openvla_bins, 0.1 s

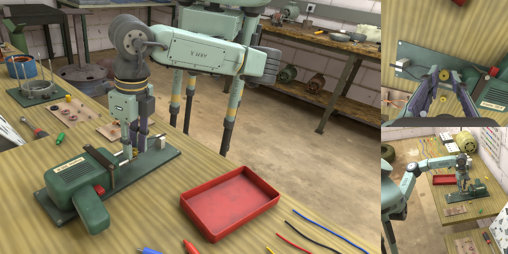R -132 46 586, -10 84 53, -41 45 -79, 26. Camera 1336, 11 -84 -53

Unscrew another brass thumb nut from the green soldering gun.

128 128 128 123 166 152 56
